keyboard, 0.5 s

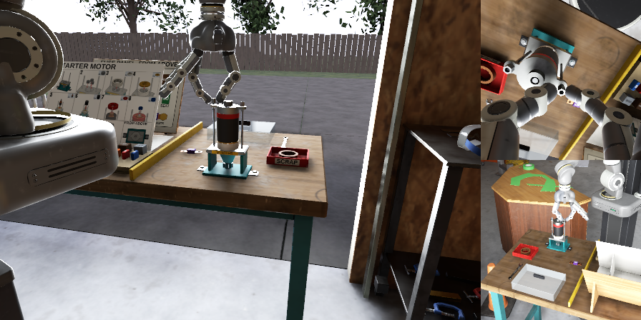R -67 121 830, 0 100 0, -99 0 -15, 10, tips 0 -17 176, 30 122 159, 0 16 178, -30 125 157. Base. Camera 329, 0 34 94, 100 -1 0

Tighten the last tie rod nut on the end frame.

> e4 x10 thumb 0 4 -2 index 0 -10 8 middle 0 -5 -3 ring 0 -9 7
